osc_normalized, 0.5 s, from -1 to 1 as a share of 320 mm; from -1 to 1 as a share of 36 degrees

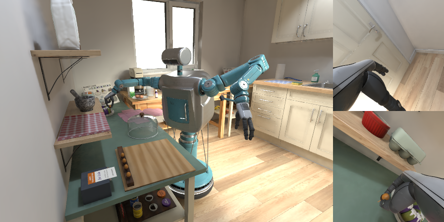R 349 -633 147, 0 0 -100, 69 -72 0, 7, tips 15 29 124, 16 58 126, 6 45 63. L 349 531 210, 0 0 -100, -73 -68 0, 96, tips 15 12 123, 21 -106 124, 4 -106 125. Base. Camera 1146 749 556, -72 -63 -30, -65 76 -2

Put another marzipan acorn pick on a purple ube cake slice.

[-0.124, -0.411, 0.004, -0.010, 0.000, -0.160, 1.00, 0.000, 0.000, 0.000, 0.000, 0.000, 0.000, 0.000, 0.000, 0.000, 0.000, 0.000, 0.000, 0.000, 0.000, 0.000, -1.00, 0.000, 0.000, 0.000, 0.000, 0.000, 0.000, 0.000, 0.000, 0.000, 0.000, 0.000, 0.000]
